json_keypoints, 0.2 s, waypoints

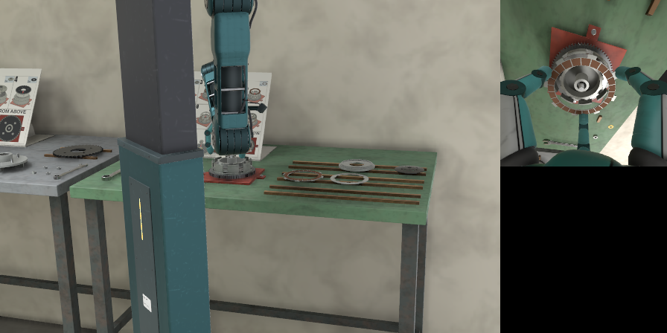R 237 272 935, 0 -1 -100, -91 -42 0, 108, tips 0 -63 153, 54 31 152, -53 31 152. Base. Camera -745 -1385 1404, 51 82 -26, 84 -54 -3
{"arm": {"points": [236.7, 273.1, 1055.1, 294.4, 299.4, 934.9, 178.7, 245.6, 935.3], "thumb": [0.0, -62.8, 153.1], "index": [53.8, 31.1, 152.4], "middle": [-53.2, 30.7, 152.3]}, "base": [0.0, 0.0, 0.000]}

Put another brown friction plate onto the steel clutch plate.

{"arm": {"points": [236.1, 273.9, 1043.0, 287.1, 297.1, 922.8, 184.7, 249.5, 923.2], "thumb": [0.0, -57.5, 153.7], "index": [42.3, 23.9, 152.9], "middle": [-40.9, 24.1, 152.3]}, "base": [0.1, 0.0, 0.000]}
